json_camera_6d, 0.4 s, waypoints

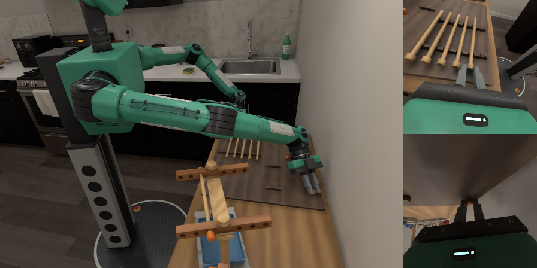R 410 206 886, 24 94 -23, 96 -20 20, 17. L 175 -24 1309, -17 88 -43, -97 -7 25, 17. Base. Camera 1504, -8 -86 -51
{"right": {"position": [0.410, 0.206, 0.886], "rotation": [-0.143, 0.269, 0.952, 0.960, -0.198, 0.200], "gripper": 0.017}, "left": {"position": [0.175, -0.024, 1.309], "rotation": [-0.189, -0.462, -0.866, -0.967, -0.066, 0.246], "gripper": 0.017}, "base": [0.000, 0.000, 0.000]}

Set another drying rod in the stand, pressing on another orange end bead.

{"right": {"position": [0.404, 0.192, 0.871], "rotation": [-0.147, 0.244, 0.959, 0.959, -0.202, 0.198], "gripper": 0.000}, "left": {"position": [0.171, -0.037, 1.297], "rotation": [-0.188, -0.460, -0.868, -0.968, -0.063, 0.243], "gripper": 0.000}, "base": [0.000, 0.000, 0.000]}
